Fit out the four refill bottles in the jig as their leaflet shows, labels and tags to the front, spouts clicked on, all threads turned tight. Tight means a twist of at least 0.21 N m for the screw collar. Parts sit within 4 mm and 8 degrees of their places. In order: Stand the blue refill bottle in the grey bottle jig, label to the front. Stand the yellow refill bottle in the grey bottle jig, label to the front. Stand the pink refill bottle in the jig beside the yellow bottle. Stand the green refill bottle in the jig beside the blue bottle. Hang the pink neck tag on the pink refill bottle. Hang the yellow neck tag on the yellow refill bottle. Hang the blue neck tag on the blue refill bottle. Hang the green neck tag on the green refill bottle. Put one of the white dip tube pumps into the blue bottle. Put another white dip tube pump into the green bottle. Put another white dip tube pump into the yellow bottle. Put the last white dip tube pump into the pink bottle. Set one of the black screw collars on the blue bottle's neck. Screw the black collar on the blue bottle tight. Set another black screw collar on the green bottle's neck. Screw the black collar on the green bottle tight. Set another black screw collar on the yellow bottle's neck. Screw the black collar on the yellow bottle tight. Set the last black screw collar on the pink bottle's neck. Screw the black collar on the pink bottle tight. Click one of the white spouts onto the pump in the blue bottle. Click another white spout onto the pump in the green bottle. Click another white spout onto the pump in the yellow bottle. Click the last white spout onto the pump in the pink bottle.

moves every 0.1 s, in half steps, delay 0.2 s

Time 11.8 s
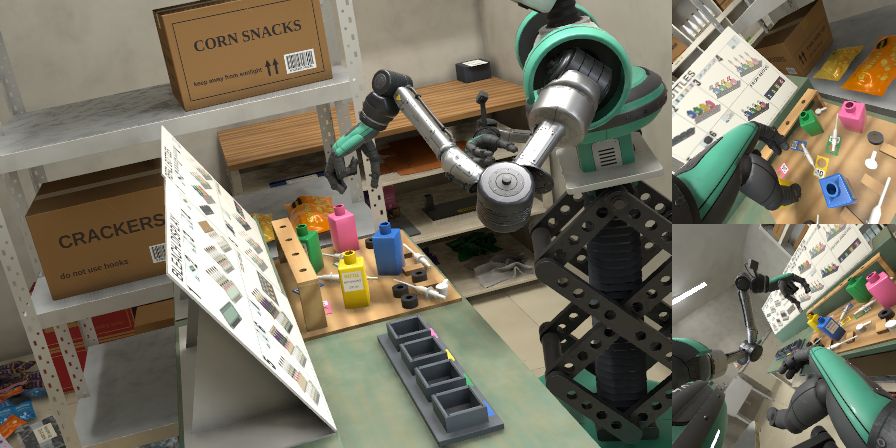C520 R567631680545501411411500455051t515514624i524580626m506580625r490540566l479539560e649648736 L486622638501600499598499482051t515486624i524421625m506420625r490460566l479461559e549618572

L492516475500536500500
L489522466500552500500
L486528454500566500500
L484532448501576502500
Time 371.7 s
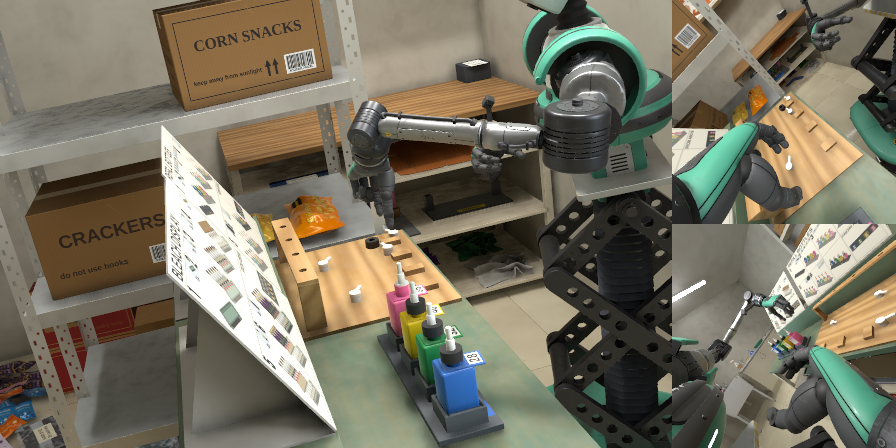C520 R568631666546501411411500454051t515514624i524580626m506580625r490540566l479539560e651648722 L497625601500600499507499400058t515490624i524417625m506416626r490460566l478461560e568586537

L488542623e433524542
L487552619e433528548
L488560617502498499500e435532554
L488564617e437532559
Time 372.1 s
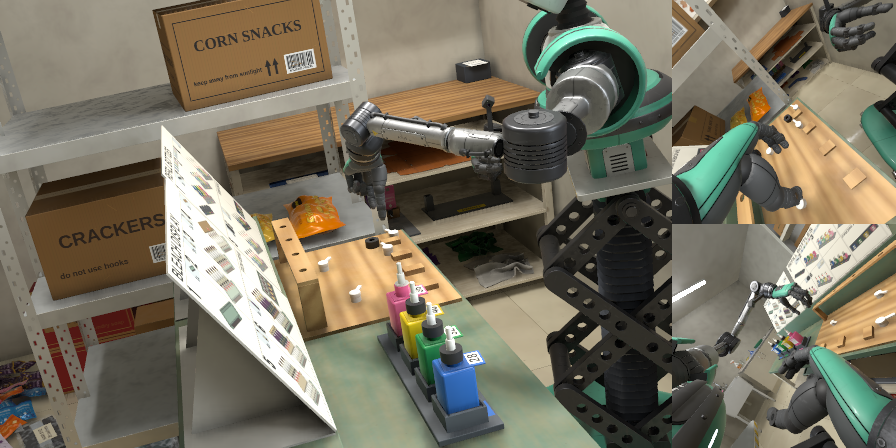C520 R568631666546501411411500454051t515514624i524580626m506580625r490540566l479539560e651648722 L494633626500600499507499400058t515490624i524417625m506416626r490460566l478461560e554591545

L488566617501498502500e438532567
L488566617e441532573
L488566617501498502500
L487566615
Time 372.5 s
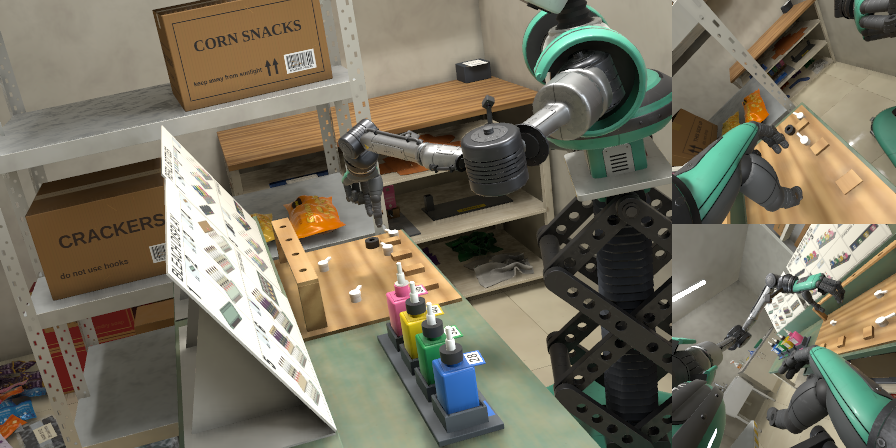C520 R568631666546501411411500454051t515514624i524580626m506580625r490540566l479539560e651648722 L492645650500600499509499400058t515490624i524417625m506416626r490460566l478461560e541597559

L488564612501498502500
L488556601
L490548584501498502500
L491534559
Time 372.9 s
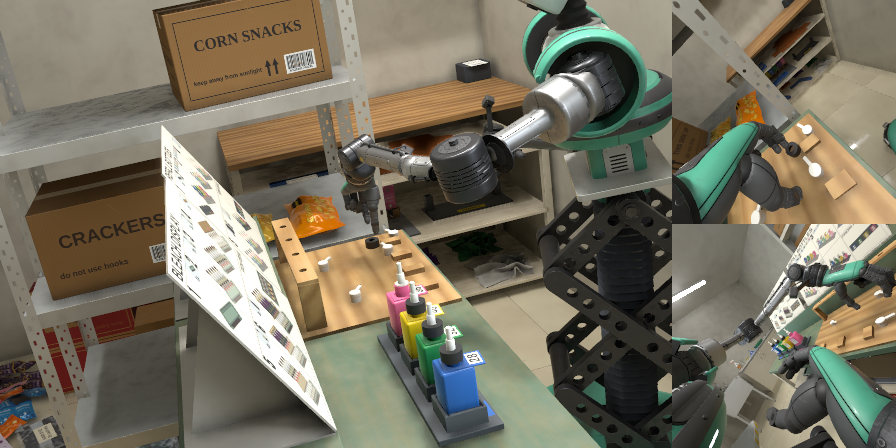C520 R568631666546501411411500454051t515514624i524580626m506580625r490540566l479539560e651648722 L489656670500600499510499400058t515490624i524417625m506416626r490460566l478461560e533602572

L494524535e492504533
L497512514
hold
hold
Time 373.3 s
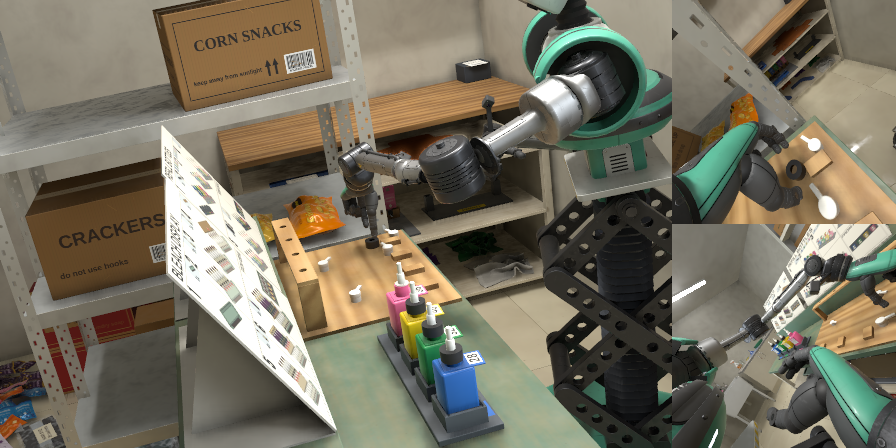C520 R568631666546501411411500454051t515514624i524580626m506580625r490540566l479539560e651648722 L488663681500600499510499401058t515490624i524417625m506416626r490460566l478461560e529606584

hold
L498518501t500499500i500501500m500501500
L498536501499500503500t500495500i500505500m500505500
L498542501
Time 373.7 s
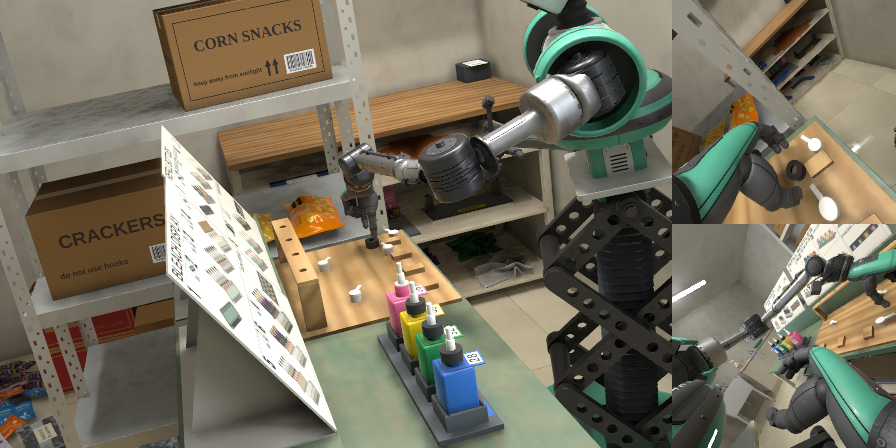C520 R568631666546501411411500454051t515514624i524580626m506580625r490540566l479539560e651648722 L488663681499600499510499401058t515490624i524417625m506416626r490460566l478461560e529606585

L497532499t499495500i500505500m500505500
L500518500t499496500i500505500m500506500
L502508499t500496500i500505500m500506500
Lt500496500i500505500m500506500
